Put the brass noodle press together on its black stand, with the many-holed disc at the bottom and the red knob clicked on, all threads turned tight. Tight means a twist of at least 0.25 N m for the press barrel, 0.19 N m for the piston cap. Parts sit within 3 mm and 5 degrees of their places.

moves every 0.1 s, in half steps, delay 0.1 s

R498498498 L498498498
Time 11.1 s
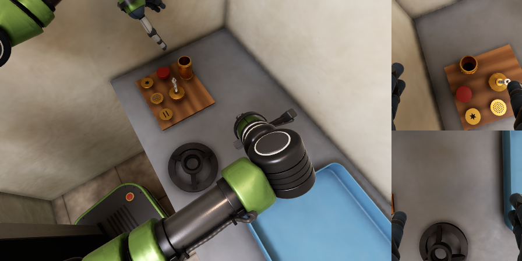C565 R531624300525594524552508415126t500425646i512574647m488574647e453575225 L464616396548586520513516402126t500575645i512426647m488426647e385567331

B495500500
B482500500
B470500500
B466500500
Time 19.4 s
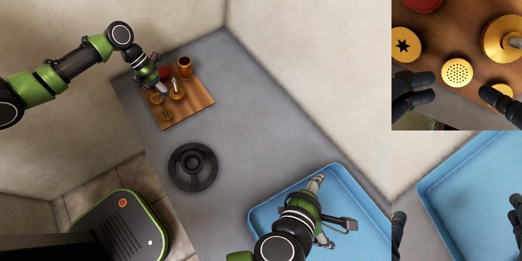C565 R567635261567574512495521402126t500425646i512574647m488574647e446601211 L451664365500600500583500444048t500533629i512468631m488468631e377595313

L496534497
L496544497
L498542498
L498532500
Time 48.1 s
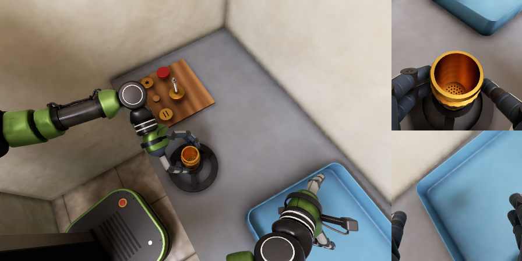C565 R567635261567574512495521402126t500425646i512574647m488574647e446601211 L487651298575564482476501403058t500538645i512463646m488463646e373600296

L497496492500384498500
L499494492501404496500m500499500
L501494492501424494500
L501496492501440496500
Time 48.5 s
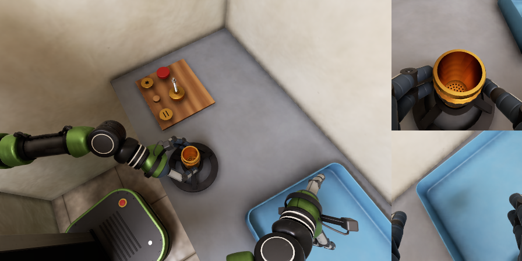C565 R567635261567574512495521402126t500425646i512574647m488574647e446600211 L486651298568564535545501411059t500538645i512463646m488462646e355603287

L501496492501444496500t500501500
L501496492500446498500
L503496494500444498500
L503496494500444498500
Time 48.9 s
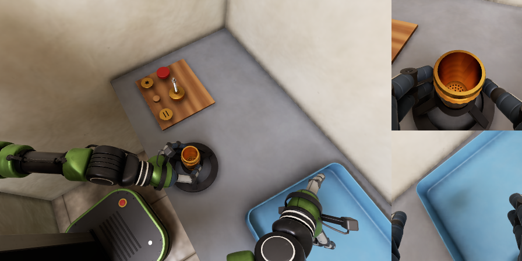C565 R567635261567574512495521402126t500425646i512574647m488574647e446601211 L487650297554563556571501430060t500539645i512463646m488462646e358603286

L503498496500442498500
L502496498500456498500
L500494500500474498500
L498496502
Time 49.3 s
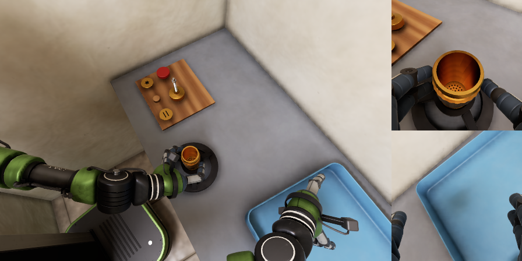C565 R567635261567574512495521402126t500425646i512574647m488574647e446601211 L487650297538563568587500451060t500539645i512463646m488462646e365602284

hold
hold
hold
hold
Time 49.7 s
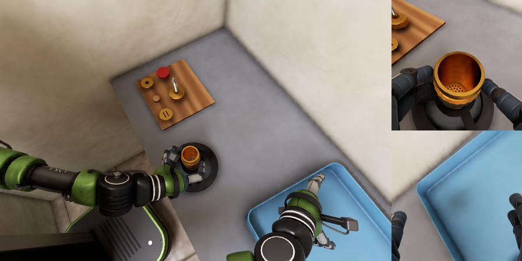C565 R567635261567574512495521402126t500425646i512574647m488574647e446601211 L487650297537563569588500453060t500539645i512463646m488462646e367602283

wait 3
Lt500495500i500505500m500505500
L498500502500502500500
L498500502500508500500i500505500m500505500
L497500504500514500500t500496500i500502500m500502500
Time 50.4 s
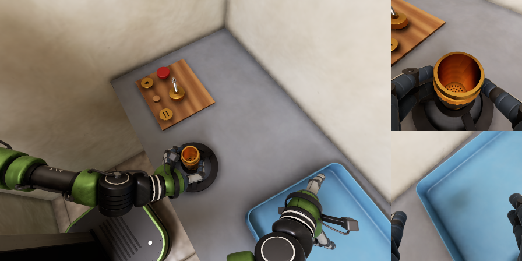C565 R567635261567574512495521402126t500425646i512574647m488574647e446601211 L487650297537563569588500452053t500536645i512466646m488466646e366602283

L496502503498528500500t500483497i500512498m500512498
L496502503500542500500t500471491i500522495m500522495
L493502505500550500500t500470489i500524493m500524494
L493502507500554500500t500473491i500524494
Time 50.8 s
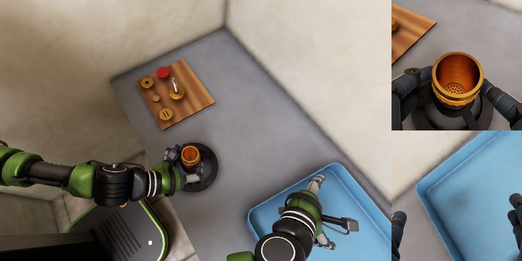C565 R567635261567574512495521402126t500425646i512574647m488574647e446600211 L487650297548563561578501437049t500532645i512467646m488467646e360603285

L493502509500554500500t500478494i500520496m500520496
L493502509500558500500t500480495i500517496m500517496
L495502509500562500500t500482496i500515497m500515497
L495502507498566498500t500482496i500514497m500513497
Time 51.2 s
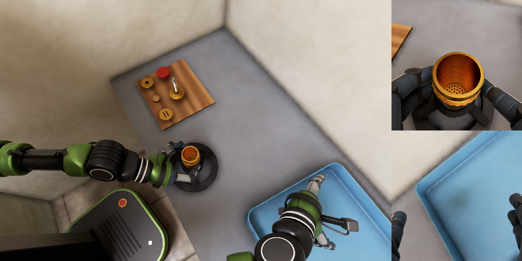C565 R567635261567574512495521402126t500425646i512574647m488574647e446600211 L487650298565563542553501415049t500534645i512468646m488468646e355603286

L497500508498566498500t500482496i500513497m500512498
L499502510498580500500
L501502510500600500500
L500502512500618500500
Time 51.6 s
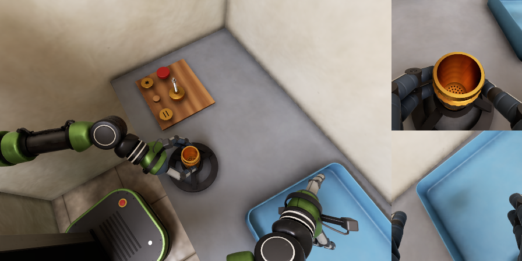C565 R567635261567574512495521402126t500425646i512574647m488574647e446600211 L487650298576563516520500402049t500534645i512468646m488468646e357603288

L502502514500626500500
L504502513500624502500
L505500511500608502500
L505500509500590502500
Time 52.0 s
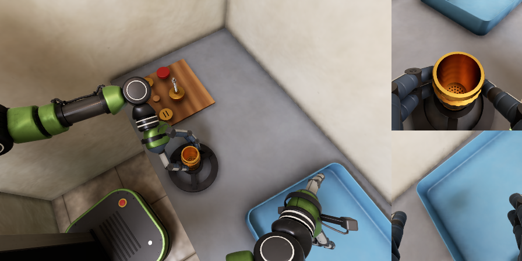C565 R567635261567574512495521402126t500425646i512574647m488574647e446600211 L487651299569562463451501413049t500534645i512468646m488468646e380597300

L503498506500568502500
L502498502500540502500
L500498502502518502500
hold
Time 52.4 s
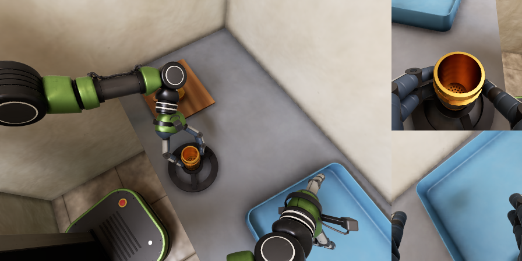C565 R567635261567574512495521402126t500425646i512574647m488574647e446601211 L487650299546562436418500442049t500534645i512468646m488468646e403583311

hold
hold
Lt500490498i500507499m500507499
L498500500500496502500t500499500i500501500m500501500
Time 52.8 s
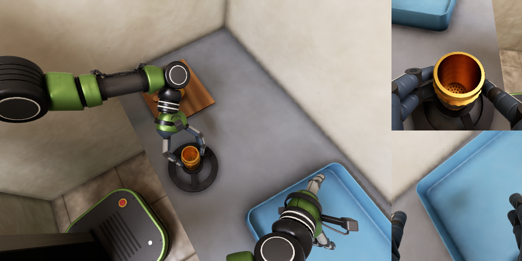C565 R567635261567574512495521402126t500425646i512574647m488574647e446601211 L487650299544563436417500444049t500534645i512468646m488468646e405582311

L498500500500484500500t500501500i500499500m500499500
L496500497500468500500t500502500i500497500m500497500
L493500495500444500500t500502500i500496500m500496500
L491498491500422500500
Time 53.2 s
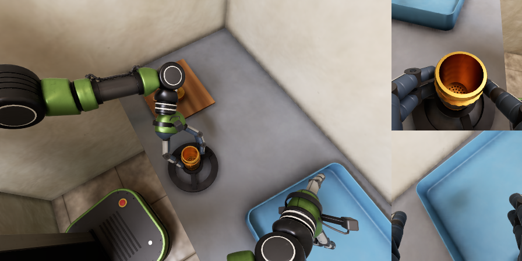C565 R567635261567574512495521402126t500425646i512574647m488574647e446601211 L488651299551563441424500435055t500538645i512467646m488466646e400586310

L489498489500400500500t500501500
L490498487500384498500
L492498487500374498500t500499500i500498500m500498500
L494498487500372498500t500500501
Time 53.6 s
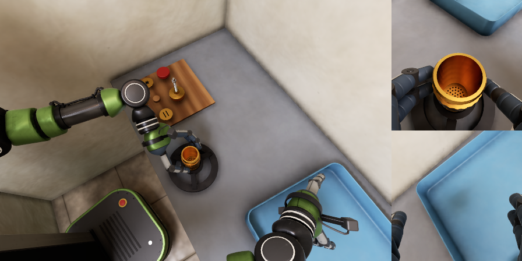C565 R567635261567574512495521402126t500425646i512574647m488574647e446601211 L487651298576564488484501401058t500539645i512464646m488464646e368602293

L495496489498380498500
L497496490499402496500
L499494492501424496500
L501496494501440496500
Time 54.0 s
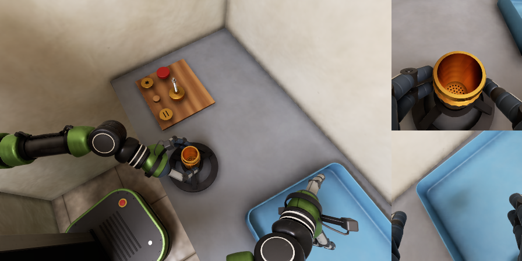C565 R567635261567574512495521402126t500425646i512574647m488574647e446600211 L487651298569564535545501411060t500539646i512463646m488463646e355603287

L501496494500446498500
L501498492500448498500
L503498492500446498500
L503498494500444498500
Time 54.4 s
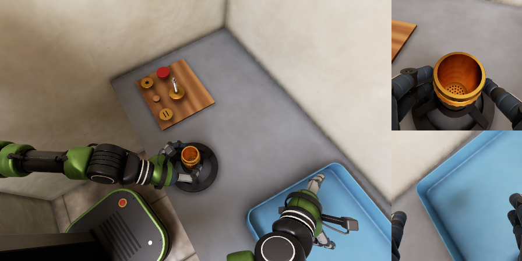C565 R567635261567574512495521402126t500425646i512574647m488574647e446600211 L487651298557563553568501427060t500539646i512463646m488463646e357603286

L503498496500444498500
L503496496500454498500
L500494498500470498500
L498496500
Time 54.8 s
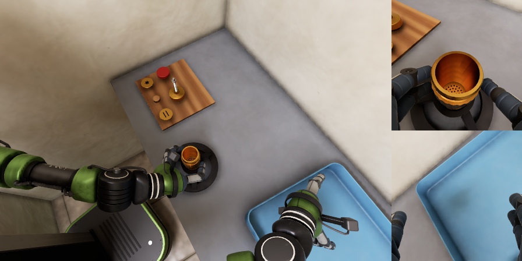C565 R567635261567574512495521402126t500425646i512574647m488574647e446601211 L487650297539563567587500450060t500539646i512463646m488463646e365602284

hold
hold
hold
L498498502500502500500t500495500i500505501m500505501
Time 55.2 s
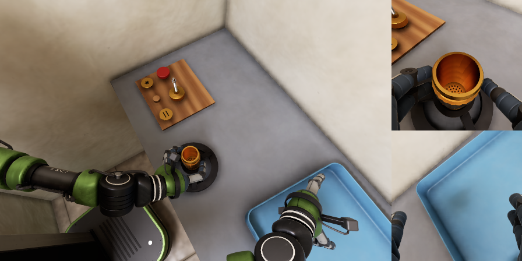C565 R567635261567574512495521402126t500425646i512574647m488574647e446601211 L487650297536563569588500453060t500539646i512463646m488463646e367602283

L498498500500504500500
L498500502500508500500t500495499i500505500m500505500
L496500501500514500500t500496499m500503499
L496502503500528500500t500487497i500510498m500510498
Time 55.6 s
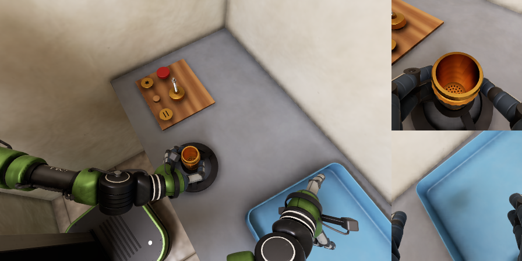C565 R567635261567574512495521402126t500425646i512574647m488574647e446601211 L487650297538563568587500451052t500535646i512466647m488465647e367602283

L494502503500542500500t500478494i500517496m500517496
L493502505500550500500t500477493i500519495m500519496
L493502505500554500500i500520496m500520496
L493502507500554500500t500480495i500517497m500517497
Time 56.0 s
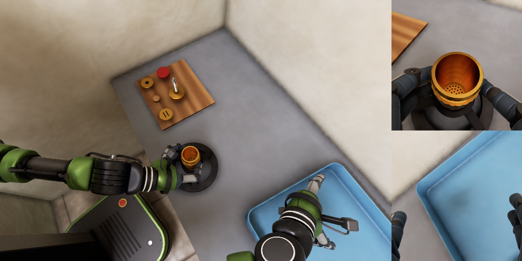C565 R567635261567574512495521402126t500425646i512574647m488574647e446600211 L487651297555563555570501429049t500533645i512467646m488467646e359603286

L493502507498558500500t500482496i500516497m500516497
L493502507498562500500t500483496i500515497m500515497
L495500505498566498500i500513497m500513498
L495500505500566498500t500483496
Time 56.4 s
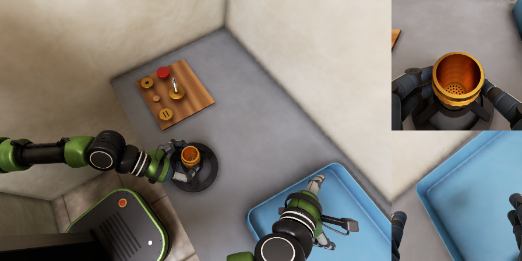C565 R567635261567574512495521402126t500425646i512574647m488574647e446600211 L487651298571563532541500409049t500534645i512468646m488467646e355603287

L497502508500580500500
L497502510500600500500t500484497
L498502512498618500500
L500502512498628500500
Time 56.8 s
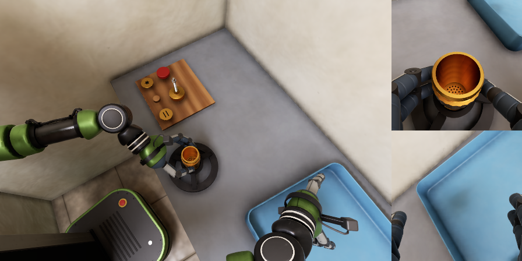C565 R567635261567574512495521402126t500425646i512574647m488574647e446600211 L487651298578563498496501400049t500534645i512467646m488467646e361603289

L502502512500626502500
L503500510500612502500
L503500506499594504500
L499498504499566504500
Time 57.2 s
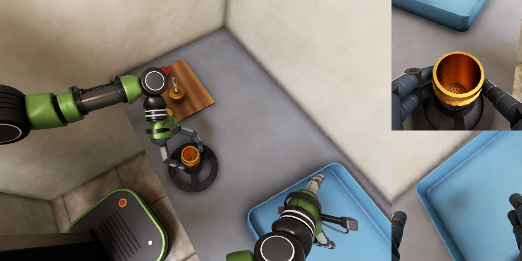C565 R567635262567574512495520402126t500425646i512574647m488574647e446601211 L487651299554562443428501431049t500534645i512468646m488468646e395590307

L498498502501538504500
Li500511498m500511498
hold
hold
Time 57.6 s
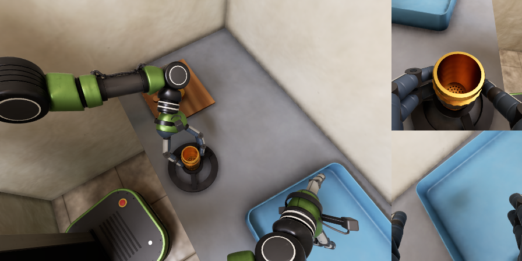C565 R567635261567574512495521402126t500425646i512574647m488574647e446601211 L487651299544563436417500444049t500534645i512468646m488468646e404582311

L494500499500500500500t500485496
Lt500493499i500506499m500506499
L496500499500496500500t500501500i500501500m500501500
L494500497500484500500t500502500i500499500m500499500
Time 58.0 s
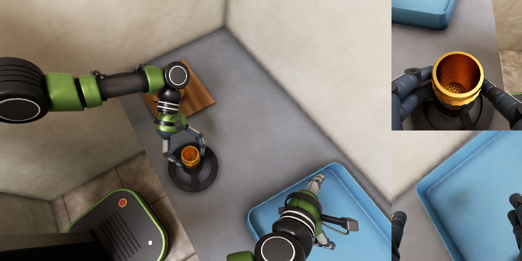C565 R567635261567574512495521402126t500425646i512574647m488574647e446601211 L487651299544563436417500444050t500534645i512467646m488467646e404582311

L494500497500468500500t500503500i500497500m500498500
L493500493500444500500t500503500i500496500m500496500
L491498493500422500500
L489498489500400500500
